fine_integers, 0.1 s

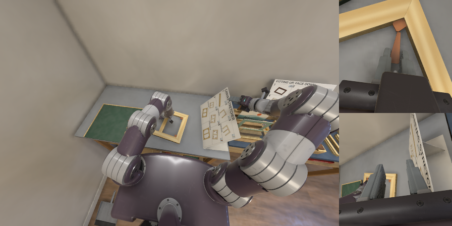R 525 -317 347, 69 39 -62, 4 -87 -50, 40. L 560 186 20, 41 47 -78, 75 -66 0, 19. Base. Camera 14 9 885, 55 9 -83, 15 -99 0
52492,-31708,34718,-24423,2111,-9849,3977,55980,18637,1983,-24920,-11285,-8664,1916,0,0,0

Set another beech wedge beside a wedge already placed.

52512,-31699,34710,-24435,2105,-9854,3977,56178,19021,2009,-24910,-11282,-8680,25,-1,-2,1
